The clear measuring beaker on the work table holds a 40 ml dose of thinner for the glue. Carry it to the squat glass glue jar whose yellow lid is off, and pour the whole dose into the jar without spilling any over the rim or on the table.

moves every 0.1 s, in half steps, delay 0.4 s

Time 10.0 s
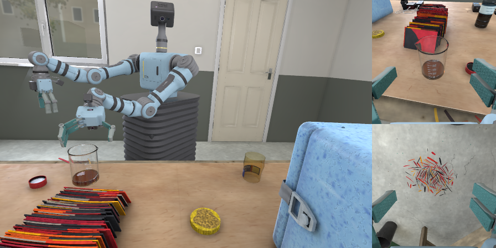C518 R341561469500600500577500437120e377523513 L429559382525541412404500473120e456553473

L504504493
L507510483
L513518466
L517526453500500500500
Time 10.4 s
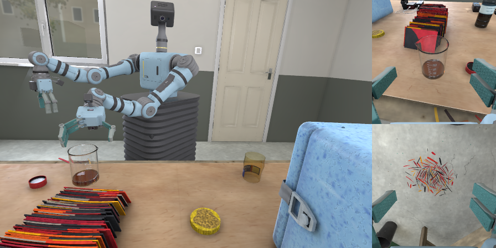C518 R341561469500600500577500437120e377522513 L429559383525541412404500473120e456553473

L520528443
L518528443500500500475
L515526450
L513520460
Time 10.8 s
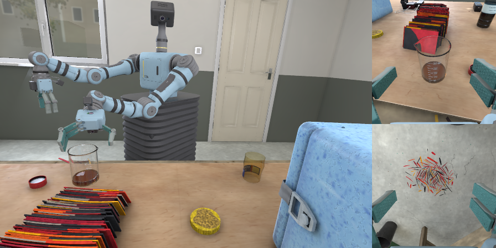C518 R341561469500600500577500437120e377523513 L431563376525541412404500472120e459552468

L506514473
L503508484
L502504494
L501500498
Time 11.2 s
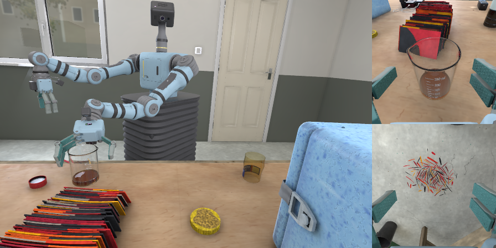C518 R341561469500600500577500437120e377523513 L434567367526540412404500472120e461548462

hold
L500500500500500500468
hold
hold
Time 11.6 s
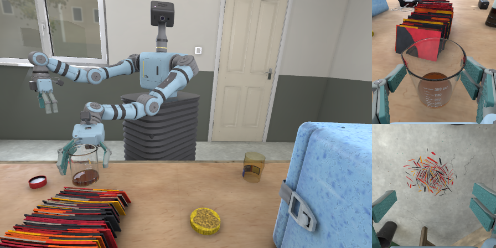C518 R341561469500600500577500437120e377523513 L435569364525540412404500472095e461546459

hold
L500500500
hold
L500500500500500500490
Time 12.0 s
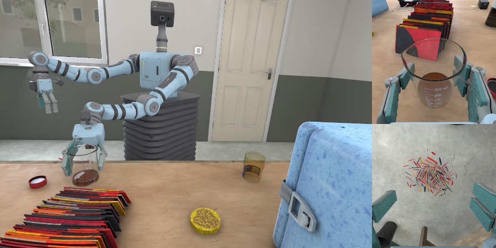C518 R341561469500600500577500437120e377522513 L435569364525541412404500472071e461546458

hold
hold
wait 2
L500492500
L503480499
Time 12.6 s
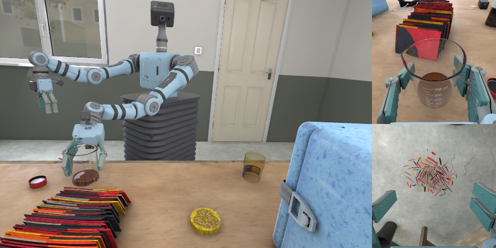C518 R341561469500600500577500437120e377522513 L435569364525541412404500472071e461546458

L513460500500498500500
L530446499500494500500
L555440498497488501500
L578442497497482503500
L597452497496480507500
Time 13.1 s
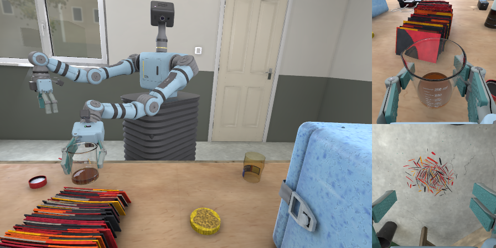C518 R341561469500600500577500437120e377522513 L436565364526541412404500472071e462546458

L607462493495478511500
L611470493491478514500
L615474494490480518500
L614480496488482517500
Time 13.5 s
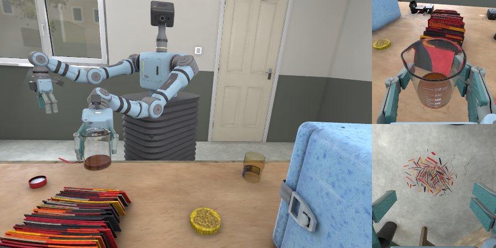C518 R341561469500600500577500437120e377522513 L450554363532541415407497463071e468550456

L614486496488482517500
L615488494488482519500
L615490494487482521500
L617492495485482521500
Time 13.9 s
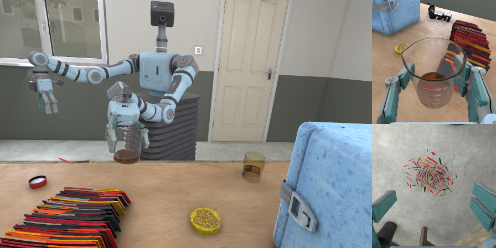C518 R341561469500600500577500437120e377522513 L470549362537540416412485454071e478553453

L617494495485484521500
L615496494483486520500
L615498494483486522500
L611500495483488522500
